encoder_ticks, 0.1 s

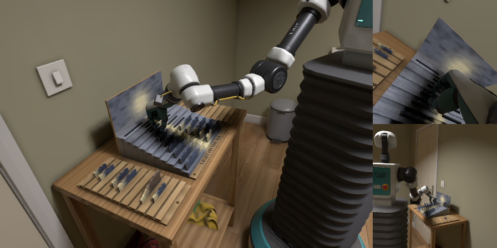R joints 36 2 62 -35 -80 65, 587 -353 935, 1 -6 -100, 41 -91 6, 5, tips 15 32 125, 15 62 125, 7 44 70, -10 41 63, -22 40 58. Torso joints 437. Base. Camera 853 284 1354, -44 -73 -52, -84 54 -6
2458,2074,2749,1651,1132,2788,5,15,32,125,15,62,125,7,44,70,-10,41,63,-22,40,58,437,0,0,2048

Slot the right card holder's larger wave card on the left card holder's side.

2461,2072,2774,1651,1108,2772,5,15,32,124,15,62,126,6,44,72,-10,41,65,-22,40,58,437,0,0,2048
